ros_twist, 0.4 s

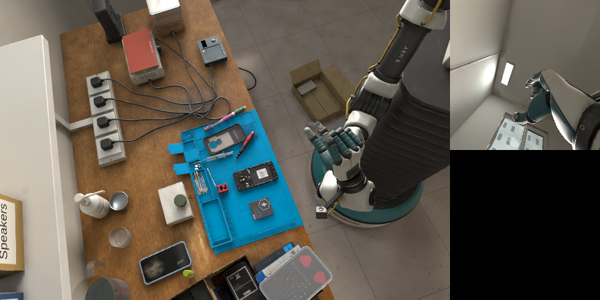R 435 -308 402, -39 -87 30, 27 21 94, 47, tips 15 4 125, 15 89 126, 6 43 75, -10 40 66, -22 39 59. Camera 760 -298 991, -31 -25 -92, -46 88 -8

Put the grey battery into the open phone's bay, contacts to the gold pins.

twist: {linear: {x: 0.051, y: -0.080, z: -0.180}, angular: {x: 0.94, y: -0.94, z: 0.52}}
gripper: {position: 0.047}
thumb: {thumb_x: 0.000, thumb_y: 0.000, thumb_z: 0.000}
index: {index_x: 0.000, index_y: 0.000, index_z: 0.000}
middle: {middle_x: 0.000, middle_y: 0.000, middle_z: 0.000}
ring: {ring_x: 0.000, ring_y: 0.000, ring_z: 0.000}
little: {little_x: 0.000, little_y: 0.000, little_z: 0.000}
